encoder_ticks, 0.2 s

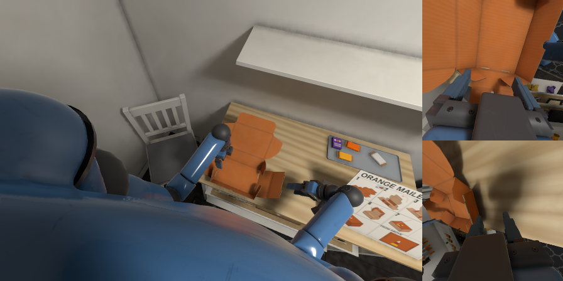R joints 29 0 95 33 -104 -21, 414 -266 94, 11 55 -83, -1 -83 -56, 45. L joints -16 2 104 6 -104 -74, 431 94 119, 0 -10 -99, -100 2 0, 94. Torso joints 788. Base. Camera 93 22 900, 45 18 -87, 37 -93 0
2380,2043,3127,2428,868,1807,45,1872,2066,3226,2115,870,1204,94,788,0,0,2048

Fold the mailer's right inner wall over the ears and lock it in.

2363,2038,3091,2424,904,1798,45,1911,2056,3218,2107,879,1165,94,788,0,0,2048
